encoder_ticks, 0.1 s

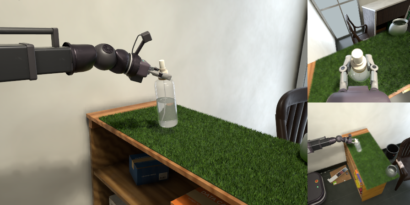R joints 1 67 69 -44 -24 -124, 843 -64 480, 91 -30 -29, -35 -93 -15, 30. Torso joints 557. Camera 312 -675 614, 60 75 -27, 78 -62 2
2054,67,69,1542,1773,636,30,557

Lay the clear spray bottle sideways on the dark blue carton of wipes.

2066,54,56,1706,1840,597,21,557
